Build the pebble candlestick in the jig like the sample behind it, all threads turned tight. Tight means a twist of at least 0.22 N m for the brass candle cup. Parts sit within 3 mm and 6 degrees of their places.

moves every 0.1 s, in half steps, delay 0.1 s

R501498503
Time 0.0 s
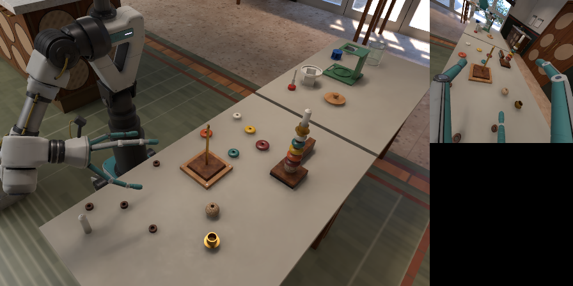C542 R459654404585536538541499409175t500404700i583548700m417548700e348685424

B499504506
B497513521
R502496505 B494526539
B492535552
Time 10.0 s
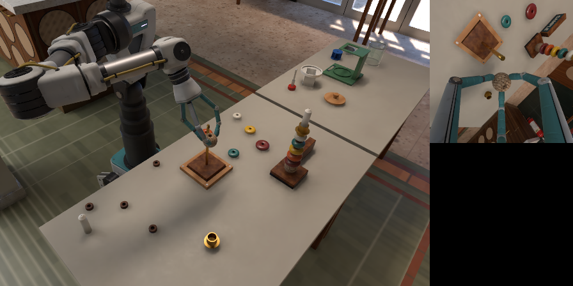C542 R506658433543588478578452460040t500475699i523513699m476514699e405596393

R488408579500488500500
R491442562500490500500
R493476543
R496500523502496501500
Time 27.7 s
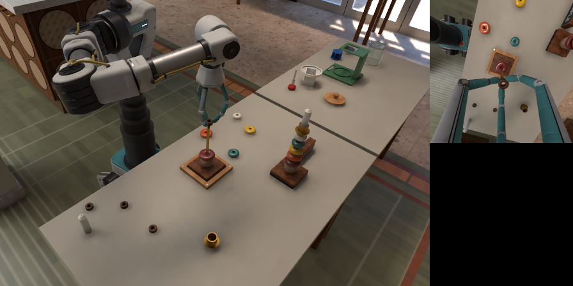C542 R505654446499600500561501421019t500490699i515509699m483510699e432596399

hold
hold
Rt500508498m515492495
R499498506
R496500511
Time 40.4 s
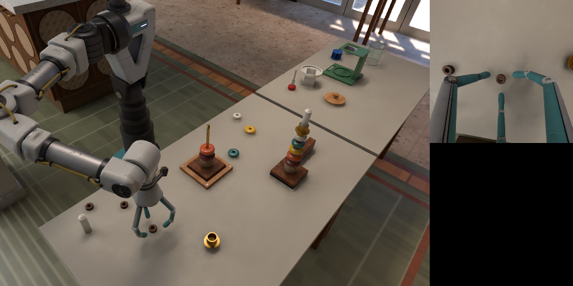C542 R466706379500600500554500416060t500463700i532518699m468518700e379616395

hold
R501504503t500506500i496498500m505498500
R499512502
R499520502t500506500i496498500m505498500
R499522502t500506500i496498500m504497500
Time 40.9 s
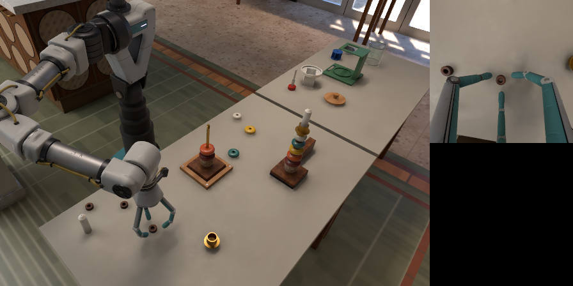C542 R466708379500600500554500416052t500469700i529517699m472516700e380616395

R500516504t500506500i496497500m504497500
R500510504t500506500i496497500m504497500
Rt500506500i496498500m505497500
Rt500506500i496498500m505497500
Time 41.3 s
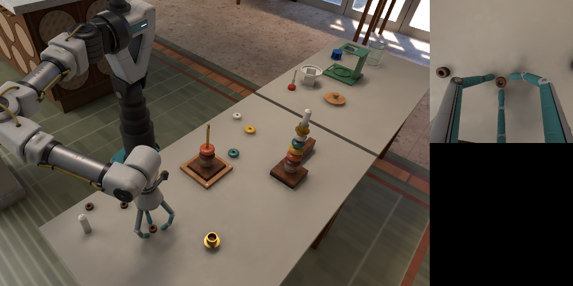C542 R466711379500600500554500416039t500476700i524514699m477513700e380617395

Rt500506500i496498500m505497500
Rt500506500i496498500m505497500
Rt500506500i496498500m504497500
Rt500506500i496498500m504497500
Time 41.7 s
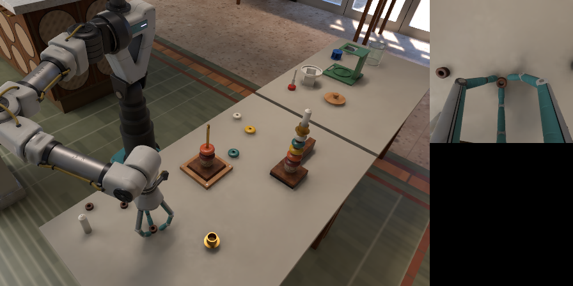C542 R466711380500600500554500416026t500484700i519511699m483510700e380617395

Rt500506500i496498500m505498500
Rt500502499i499499499m502499499
Rt500505498i494496498m508496497
Rt500509496i488493496m513493495
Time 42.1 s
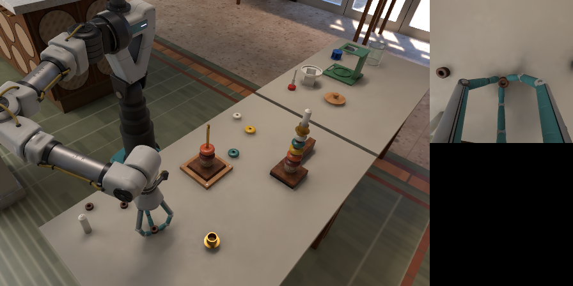C542 R466711379500600500554500416022t500487700i518510699m484509700e380617395

Rt500511496i485492495m515491494
R501494503i486493495
R501476503i486494495m516491494
R504454509500498500500
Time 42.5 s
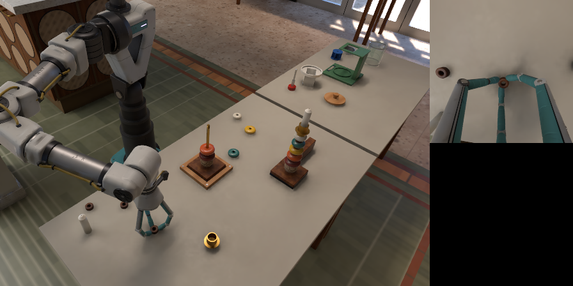C542 R466711379500600500554500416019t500489699i517509699m485509699e380617395

R517430534i486495496m515492495
R532418559500496500500
R548412583
R554416593499496502500e543480491
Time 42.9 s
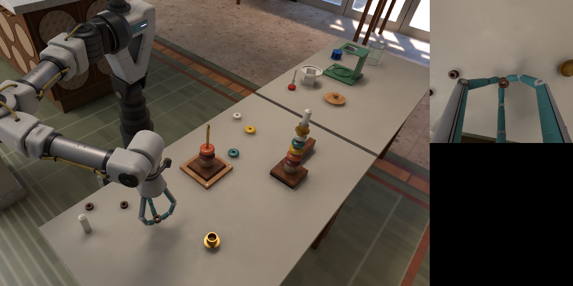C542 R469700385500600500555500417019t500489699i516510699m484509700e380615395

R557418599500496500500e555478491
R557420599
R557420599500496500500
R555420598
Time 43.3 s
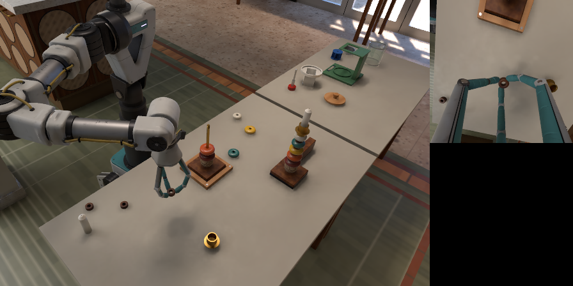C542 R479686401500600500557500418019t500489699i516510699m484509700e389612393

R554420600502496501500
R555420598
R557420599502496501500e582466503
R557420599500496500500
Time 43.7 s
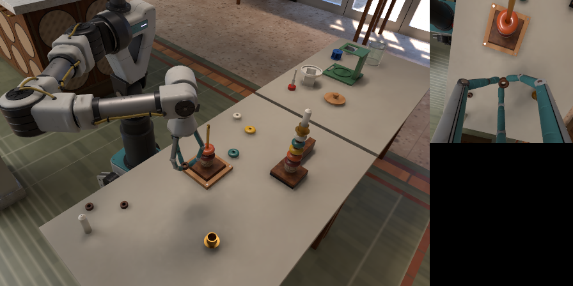C542 R488673418500600500558500419019t500489699i516510699m484509700e402608392

R557420599t500508497i486494495m516493494
R554420600500498500500
R555420598500498500500
R553426595500496500500
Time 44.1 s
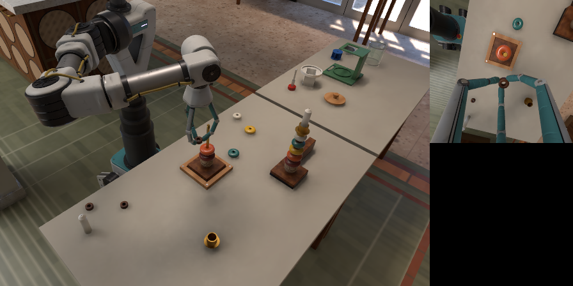C542 R498660434500600500560500420019t500489698i516510699m484509700e418601394

R542454574
R528488551
R512506526
hold
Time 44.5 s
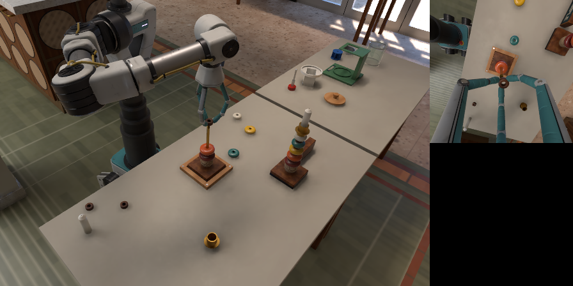C542 R505653446500600500561500421019t500489698i516510699m484509700e432596398

hold
Rt500507498i485494495m517493494
hold
hold
R496500507
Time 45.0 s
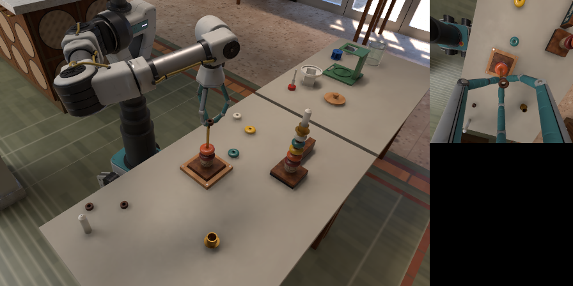C542 R506654446500600500561500421019t500489699i516510699m484509700e433597398

R492502509e492498498
R492506509
R494508506
R497512505
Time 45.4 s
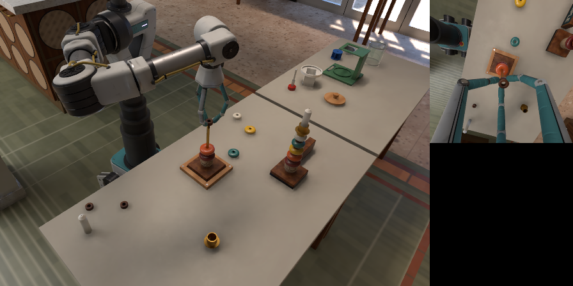C542 R505654447500600500561500421019t500489699i516510699m484509700e432596398

R498516503
R498526503
R499542502t499507498m518494493
R499566502
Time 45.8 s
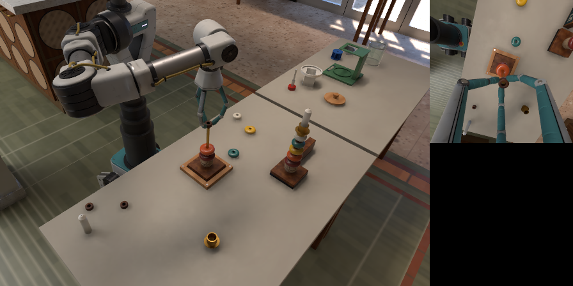C542 R504657447500600500561500421019t500489699i516510699m484509700e432598398

R501586503t499506499i485492495m518495494
R501598503m517497495
R500596504e494542494
R500576504
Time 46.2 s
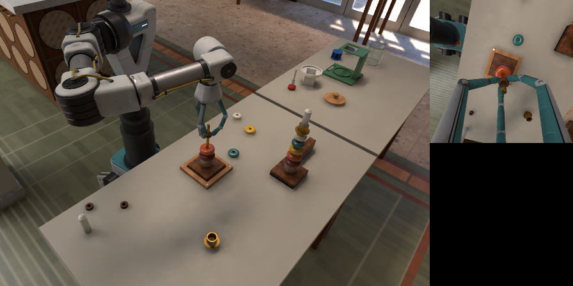C542 R504671447500600500561500421018t500489699i517512699m486507699e432604397

R500554504
R500528504t499506498i485491495m518498495
hold
hold
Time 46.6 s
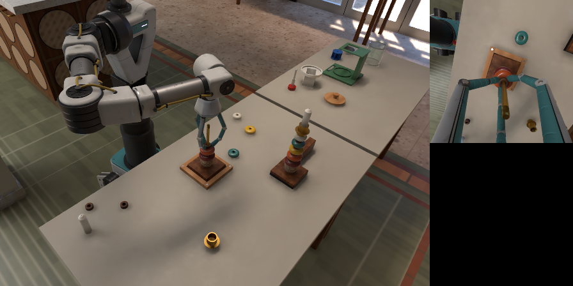C542 R504682447500600500561500421018t500489699i517512699m486508699e432608397

R501500503
hold
hold
R501500503500496500500t500503499i492495498m509499498
R501496503500494500500t500501500i500500501m500500501
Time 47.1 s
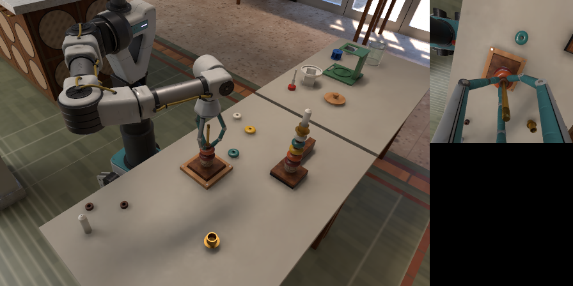C542 R504682447500600500561500421018t500489699i517511699m486508699e432608397

R507480504t500499500i501501500m499501500
R518464509t500498500i502501500m499501500
R553470517i502501499m499501499
R587490529t500498500i503501500m500501499
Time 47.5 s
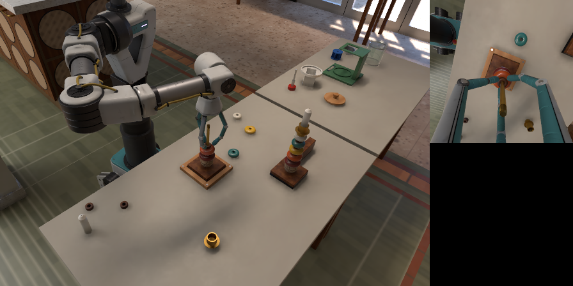C542 R506679448500600500563500422024t500487700i518512700m482509700e433608397

R609516544t500488500i507503500m494504500
R612530558500502500500t500483500i512505500m489507500
R601536577t500481500i515508500m485509500e604514560
R588536590t500482500i516508500m484509500
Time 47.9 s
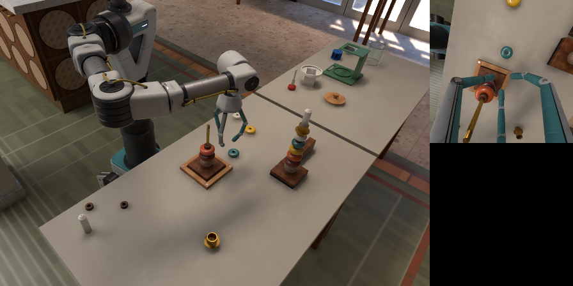C542 R524681455499600500563501422046t500473700i528516699m475514699e448608404

R575538605t500486500i512507500m488507500
R563538612i506503500m494504500
R555538619i501500500m498501500
R552536620499502497500i498499500
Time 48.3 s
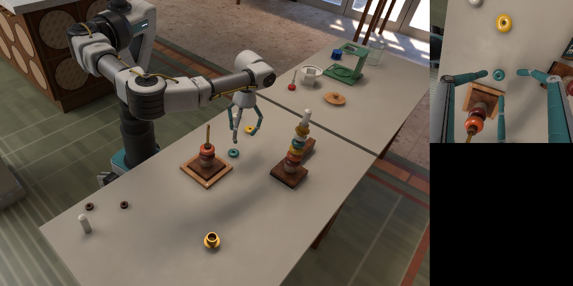C542 R537688472499600500562501422077t500456700i541524699m462522699e465611416

R549536620i497498500
R550538619i498499500
R549540618
R546544609500502500500
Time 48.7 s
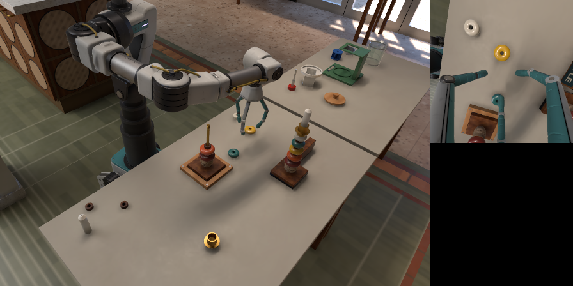C542 R545695492500600500562500421076t500456700i539522700m462522699e479615430

R533548581
R518550548
R506536517
R501516505
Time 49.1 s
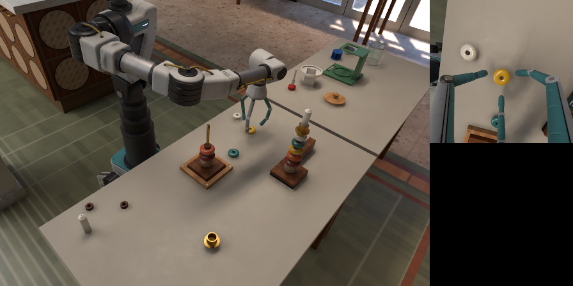C542 R551703505499600500561500421076t500456700i539522700m462522699e487620444

hold
hold
R499510502t500503500i498499500m502499500
R500520500t500505500i496498500m504498500
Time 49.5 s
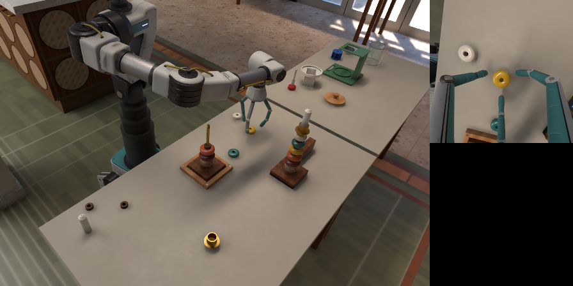C542 R551705505500600500561500421076t500456700i539522700m462522699e487621444

R500530500t500505500
R499530502t500505500i496497500m504498500
R499522502t500505500i496497500m504498500
R499514502t500505500i496497500m504498500
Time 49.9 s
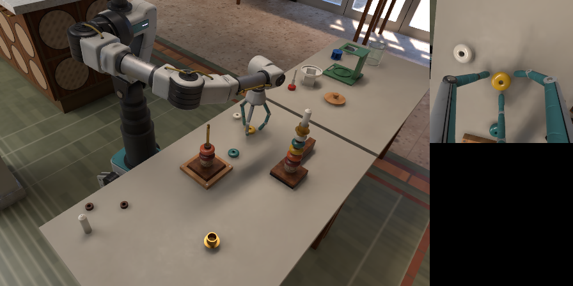C542 R551710505500600500561500421065t500462700i534520700m466520699e487623444

Rt500505500i495498500m504497500
Rt500505500i495498500m504497500
Rt500505500i495498500m504497500
Rt500505500i495497500m504498500
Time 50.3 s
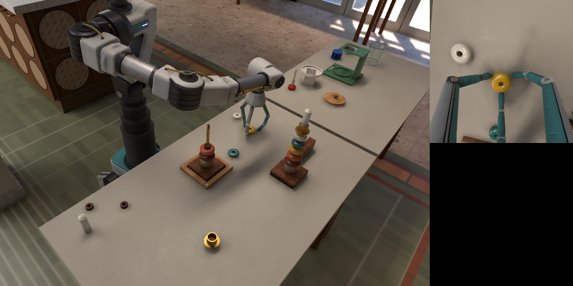C542 R551711505500600500561500421053t500469700i529517700m471517699e487624445

Rt500506500i496497500m504498500
Rt500501500i496497500m504498500
Rt500503499i496497499m504498499
R499496502t500507497i490494497m509494497
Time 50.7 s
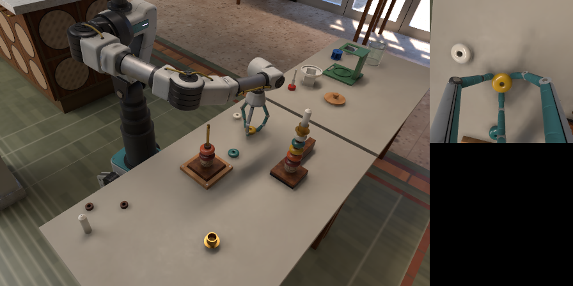C542 R551711505500600500561500421047t500472700i526515700m473516700e487624445

R497478501t500512497i485492496m514492496
R493456496t500512497i485492496m514492496
R480430479
R463414457t500510498m514491496
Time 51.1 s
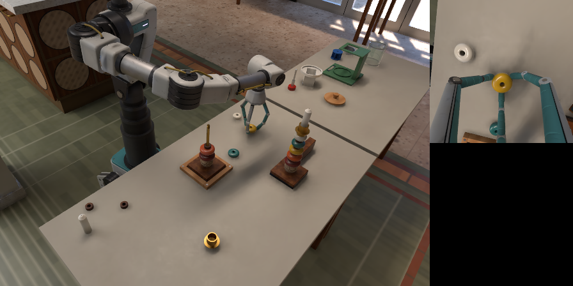C542 R551707504500600500561500421044t500474699i525515699m474515699e487623444

R449406437
R439408426
R437412423
R437412423
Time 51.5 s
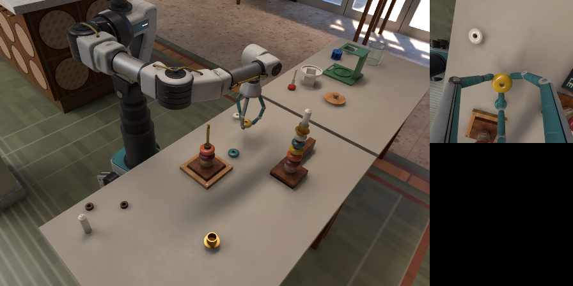C542 R542692494500600500561500421044t500474699i525515699m474515699e480615432

R437412423
R437412423
R437412423
R437412423e421456437
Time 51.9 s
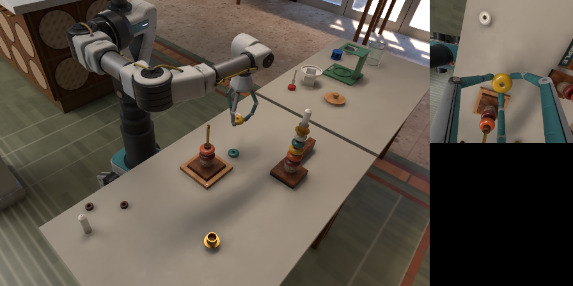C542 R532677480500600500561500421044t500474699i525515699m474515699e469607419

R437412423i485493496e420456443
R437412423
R435414422
R434418419
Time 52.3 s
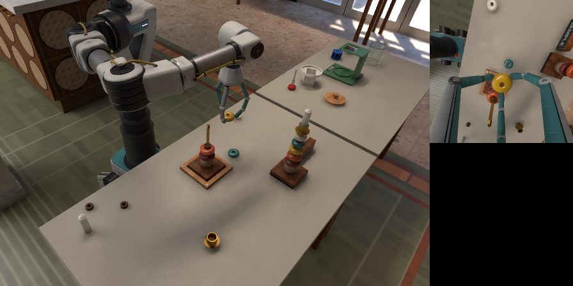C542 R521663466500600500561500421044t500474699i525515699m474515699e455600409

R432434415
R430452414
R442480430
R459502452m515492496
